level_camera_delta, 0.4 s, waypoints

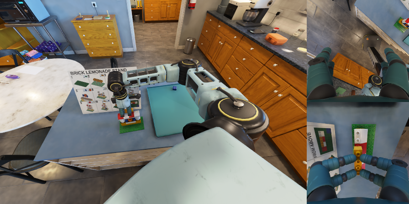R -151 504 322, 0 100 0, 20 0 -98, 5, tips 19 -10 109, 19 11 109, -19 11 110, -19 -10 109. L -464 80 -82, 0 100 0, 75 0 66, 112, tips 19 66 131, 19 -66 131, -19 -66 131, -19 66 131. Base. Head -41 52. Camera 645, 0 79 61, 100 0 0

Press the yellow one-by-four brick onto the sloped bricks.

R501506501497500502495t500505497i500493494m500491494r500507494 L500500500500500500500 B500500500 E501500
